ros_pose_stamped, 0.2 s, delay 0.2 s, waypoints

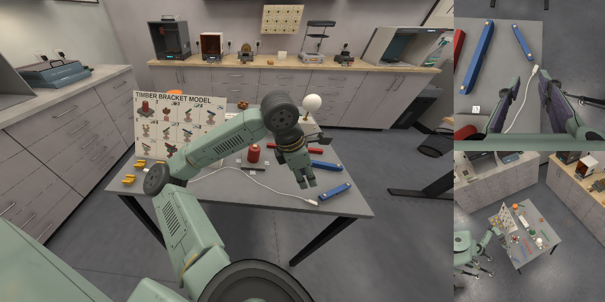R 587 -62 120, 19 -48 -86, -93 -36 0, 35. Base. Camera 232 34 482, 67 31 -67, 41 -91 0
pose: {position: {x: 0.5874, y: -0.0616, z: 0.1197}, orientation: {x: 0.794, y: -0.545, z: 0.220, w: 0.152}}
gripper: {position: 0.0349}
base: {forward: 0.0000, left: 0.0000, turn_left: 0.000}

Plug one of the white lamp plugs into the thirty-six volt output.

pose: {position: {x: 0.5884, y: -0.0831, z: 0.0987}, orientation: {x: 0.765, y: -0.608, z: 0.167, w: 0.131}}
gripper: {position: 0.0350}
